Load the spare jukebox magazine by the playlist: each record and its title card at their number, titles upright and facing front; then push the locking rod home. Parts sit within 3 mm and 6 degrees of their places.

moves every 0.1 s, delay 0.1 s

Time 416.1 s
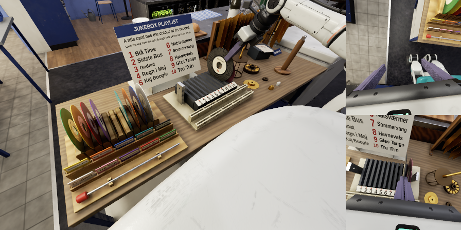C548 R562588415473588539582500558001e604540318 L411568222500600500567500574128e385525157 E459549

R500515500
R500509500
R500504500
hold
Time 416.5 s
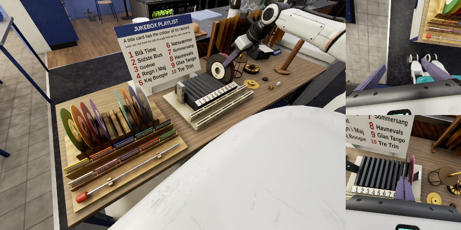C548 R562596415473588539582500558001e604540318 L411568222500600500567500574128e385525157 E459549

hold
R500500500500500500512
hold
hold
hold
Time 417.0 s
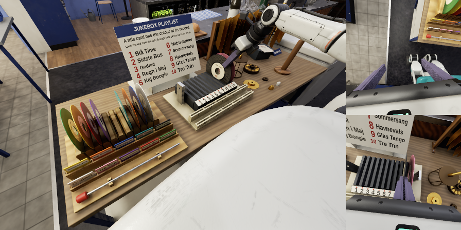C548 R562597415473588539582500558003e604540318 L411568222500600500567500574128e385525157 E459549

hold
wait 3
R502495498
R504487494
R506477490
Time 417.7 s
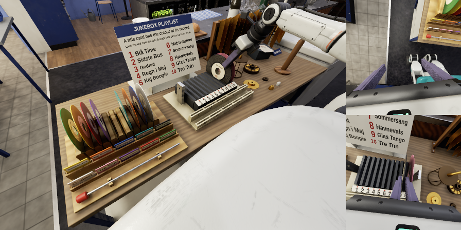C548 R562596415473588539582500558013e605540317 L411568222500600500567500574128e385525157 E459549

R509468486
R504469482500500500503
R491477478
R476486475
